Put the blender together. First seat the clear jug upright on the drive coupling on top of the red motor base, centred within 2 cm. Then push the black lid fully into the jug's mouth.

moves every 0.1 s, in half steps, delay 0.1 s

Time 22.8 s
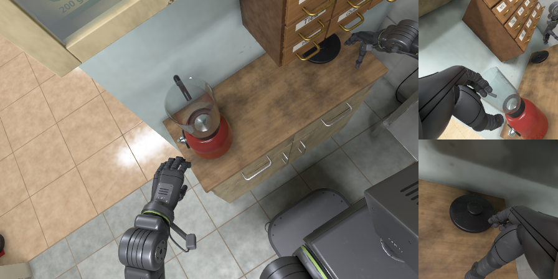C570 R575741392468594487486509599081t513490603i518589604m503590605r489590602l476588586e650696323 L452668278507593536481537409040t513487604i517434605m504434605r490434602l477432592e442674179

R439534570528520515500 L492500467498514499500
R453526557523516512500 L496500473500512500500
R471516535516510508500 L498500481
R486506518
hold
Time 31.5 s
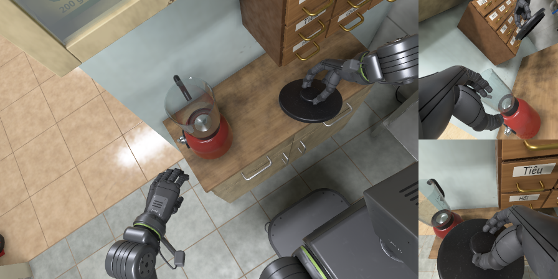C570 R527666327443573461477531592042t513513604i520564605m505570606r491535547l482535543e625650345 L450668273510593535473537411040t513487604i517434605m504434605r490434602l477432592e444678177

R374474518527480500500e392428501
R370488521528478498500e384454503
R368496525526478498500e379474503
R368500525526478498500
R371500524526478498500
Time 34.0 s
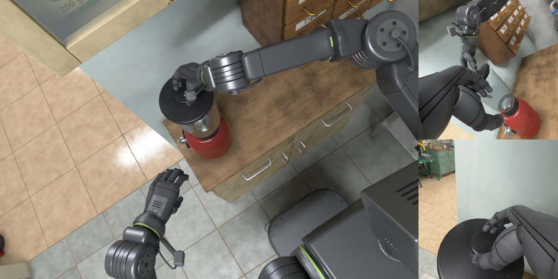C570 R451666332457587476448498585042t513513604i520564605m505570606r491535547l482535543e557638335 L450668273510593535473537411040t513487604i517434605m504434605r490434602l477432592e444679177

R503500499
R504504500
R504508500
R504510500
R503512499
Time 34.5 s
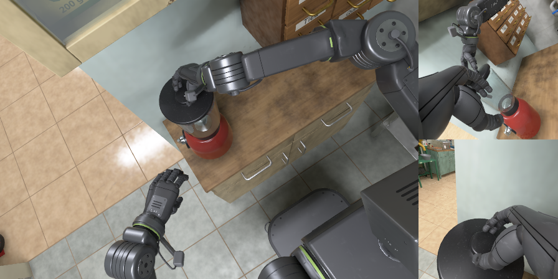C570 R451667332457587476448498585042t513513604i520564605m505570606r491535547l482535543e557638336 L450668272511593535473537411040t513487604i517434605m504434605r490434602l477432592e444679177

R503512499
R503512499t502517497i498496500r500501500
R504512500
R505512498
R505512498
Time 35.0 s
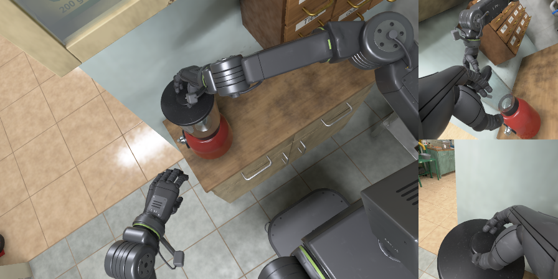C570 R451670332457587476448498585042t514513605i519564605m505570606r491536547l482535543e557640336 L450668272511593535473537411040t513487604i517434605m504434605r490434602l477432592e444679177

R503514499
R503516499
R503520499t499517496i499496499
R503524499
R502500501500500500500
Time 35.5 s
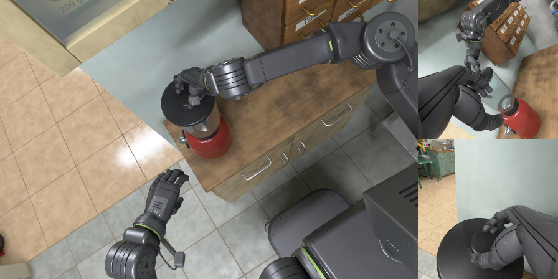C570 R451671332456587477448496585042t515513604i520565605m505570606r491536547l482535543e557640337 L450668272511593536473537411040t513487604i517434605m504434605r490434602l477432592e444679177

R500498500499500497500t499517497i499494500m499488498
hold
hold
hold
hold
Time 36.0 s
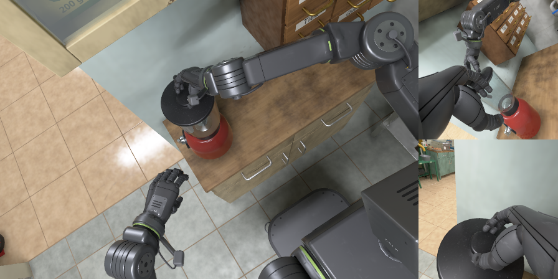C570 R451671332456587477448496585042t514513604i520564605m505570606r491536547l482535543e557640337 L450668273511593535473537411040t513487604i517434605m504434605r490434602l477432592e444679177

Rt500516497i499496499m500491498
R503502499498500499500t500506500i500498500m500496500
Rt500499500i500501500m500501500
Rt500499500
Rt500498500i500502500m500502500
Rt500498500i500503500m500502500
Rt500495500i500507500m500504500
Rt499493500i500512500m500506500r500499504l500499501
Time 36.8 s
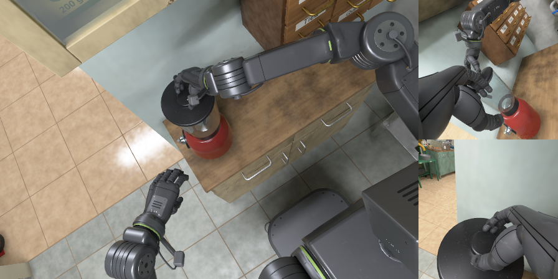C570 R451671332457587477448497585047t514510604i520565605m505573606r491536547l482535543e557640337 L450668272511593535473537411040t513487604i517434605m504434605r490434602l477432592e444679177

Ri499513500m500503500r500499503l500498505
Rt499497500i499511500r500498506l500499504
R502500501m501498500r500499504l501498503
R504484500i500498500m501497499r500499504l501500503
R506468496i500496500l501500503
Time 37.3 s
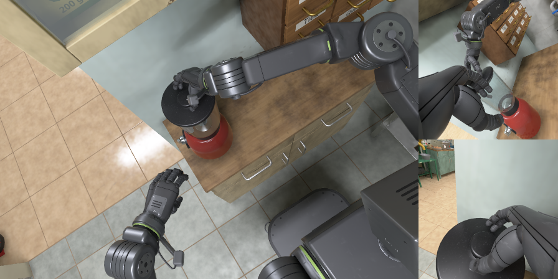C570 R451671332457587476448497585061t513504604i519579605m505576606r491534554l482533547e557640336 L450668273511593535473537411040t513487604i517434605m504434605r490434602l477432592e444679177

R519454489m500499500r500500502
R536448478i500498500
R558452465
R576456452
R587462444
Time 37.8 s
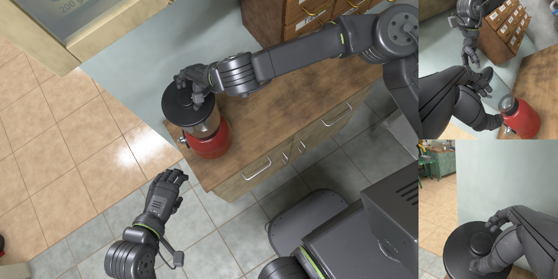C570 R458661327457587477448497585058t513504604i520575605m505575606r491534556l482533550e563634337 L450668272511593535473537411040t513487604i517434605m504434605r490434602l477432592e444679177

R590464443
R583468448
R569474457e547466497
R547484470499498497500e532470494
hold
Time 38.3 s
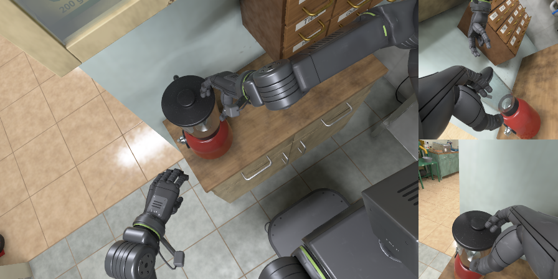C570 R473655318456587477448497585058t513504604i520575605m505575606r491534556l482533550e573628338 L450668272511593535473537411040t513487604i517434605m504434605r490434602l477432592e444679177

hold
R505500498
hold
hold
hold
hold
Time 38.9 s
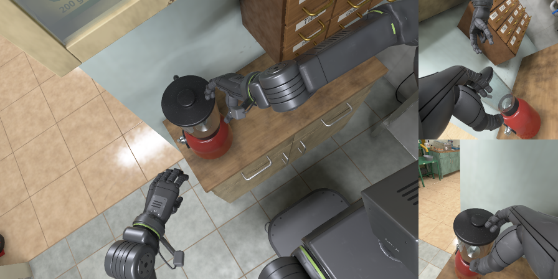C570 R475655316457587476447498585058t513504604i520575605m505575606r491534556l482533550e576626338 L450668272511593535473537411040t513487604i517434605m504434605r490434602l477432592e444679177

R504498500
hold
R505498498
hold
hold
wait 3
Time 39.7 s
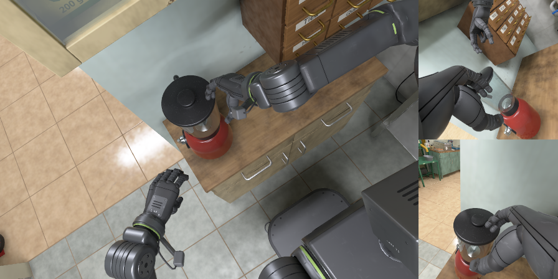C570 R475655316457587476447498585058t513504604i520575605m505575606r491534556l482533550e576626338 L450668272511593535473537411040t513487604i517434605m504434605r490434602l477432592e444679177

hold
hold
hold
hold
hold
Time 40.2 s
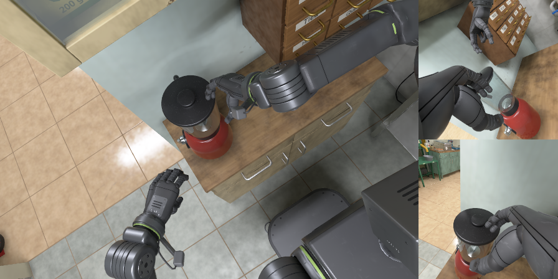C570 R475655316457587476447498585058t513504604i520575605m505575606r491534556l482533550e576626338 L450668272511593535473537411040t513487604i517434605m504434605r490434602l477432592e444679177

done
